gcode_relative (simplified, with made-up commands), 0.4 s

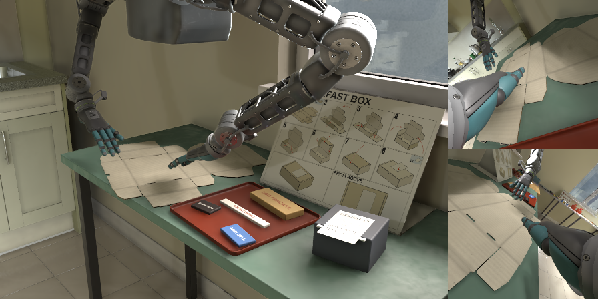R 128 -255 837, -4 8 -100, -8 99 8, 28, tips 56 104 75, 27 141 101, 5 153 102, -17 145 97. L -42 82 817, 4 -10 -99, -26 96 -10, 28, tips 55 -104 75, 26 -141 100, 5 -153 102, -17 -145 97. Base. Camera 507 1123 1330, -48 -81 -33, -86 51 0

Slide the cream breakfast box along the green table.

T1 G91 G1 X-63.3 Y-29.4 Z-14.0 A0.7 B-0.6 C15.8 S27.9
T2 G91 G1 X-39.8 Y-12.0 Z-8.4 A-0.3 B-0.2 C-4.1 S27.8
